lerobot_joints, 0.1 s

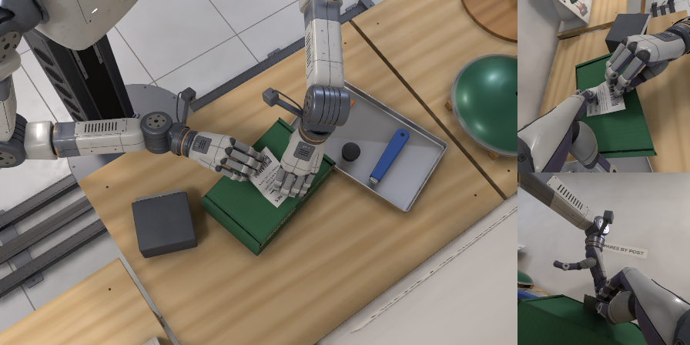R joints -9 17 -39 108 79 30 -60, 488 -35 122, 83 33 -45, 49 -7 87, 0, tips 15 40 123, 21 52 124, 4 52 125, -12 52 121, -28 50 109. L joints 65 17 -74 76 74 -82 -18, 539 29 116, -20 37 -91, -22 89 41, 96, tips 15 37 106, 21 -130 107, 5 -128 108, -13 -131 105, -31 -125 83. Torso joints 742. Base. Camera 701 -423 1238, -16 31 -94, 82 57 5
{"right_j1.pos": -8.6, "right_j2.pos": 17.2, "right_j3.pos": -38.7, "right_j4.pos": 107.6, "right_j5.pos": 78.6, "right_j6.pos": 29.9, "right_j7.pos": -60.2, "right_grip.pos": 0, "right_thumb_x.pos": 14.7, "right_thumb_y.pos": 39.7, "right_thumb_z.pos": 123.5, "right_index_x.pos": 21.2, "right_index_y.pos": 51.6, "right_index_z.pos": 124.5, "right_middle_x.pos": 4.0, "right_middle_y.pos": 52.2, "right_middle_z.pos": 124.6, "right_ring_x.pos": -12.2, "right_ring_y.pos": 52.2, "right_ring_z.pos": 121.3, "right_little_x.pos": -27.9, "right_little_y.pos": 49.9, "right_little_z.pos": 109.2, "left_j1.pos": 65.3, "left_j2.pos": 16.9, "left_j3.pos": -73.6, "left_j4.pos": 76.0, "left_j5.pos": 74.3, "left_j6.pos": -82.2, "left_j7.pos": -18.5, "left_grip.pos": 100, "left_thumb_x.pos": 14.8, "left_thumb_y.pos": 36.7, "left_thumb_z.pos": 105.7, "left_index_x.pos": 21.0, "left_index_y.pos": -129.8, "left_index_z.pos": 106.7, "left_middle_x.pos": 4.8, "left_middle_y.pos": -128.5, "left_middle_z.pos": 107.6, "left_ring_x.pos": -12.6, "left_ring_y.pos": -131.1, "left_ring_z.pos": 104.6, "left_little_x.pos": -31.1, "left_little_y.pos": -125.0, "left_little_z.pos": 83.5, "t1.pos": 741.8, "forward.pos": 0.0, "left.pos": 0.0, "turn_left.pos": 0.0}

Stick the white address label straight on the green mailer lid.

{"right_j1.pos": -8.5, "right_j2.pos": 17.0, "right_j3.pos": -38.5, "right_j4.pos": 107.6, "right_j5.pos": 79.0, "right_j6.pos": 29.6, "right_j7.pos": -60.6, "right_grip.pos": 0, "right_thumb_x.pos": 14.9, "right_thumb_y.pos": 51.5, "right_thumb_z.pos": 119.5, "right_index_x.pos": 20.1, "right_index_y.pos": 45.5, "right_index_z.pos": 121.7, "right_middle_x.pos": 3.9, "right_middle_y.pos": 49.5, "right_middle_z.pos": 123.2, "right_ring_x.pos": -12.2, "right_ring_y.pos": 51.2, "right_ring_z.pos": 121.3, "right_little_x.pos": -28.0, "right_little_y.pos": 49.8, "right_little_z.pos": 109.2, "left_j1.pos": 64.8, "left_j2.pos": 16.5, "left_j3.pos": -74.1, "left_j4.pos": 74.7, "left_j5.pos": 73.9, "left_j6.pos": -81.9, "left_j7.pos": -19.0, "left_grip.pos": 100, "left_thumb_x.pos": 15.2, "left_thumb_y.pos": 36.2, "left_thumb_z.pos": 106.3, "left_index_x.pos": 20.9, "left_index_y.pos": -129.9, "left_index_z.pos": 106.5, "left_middle_x.pos": 3.6, "left_middle_y.pos": -130.2, "left_middle_z.pos": 108.1, "left_ring_x.pos": -12.6, "left_ring_y.pos": -131.2, "left_ring_z.pos": 104.6, "left_little_x.pos": -30.9, "left_little_y.pos": -125.4, "left_little_z.pos": 83.1, "t1.pos": 741.3, "forward.pos": 0.0, "left.pos": -0.1, "turn_left.pos": 0.0}
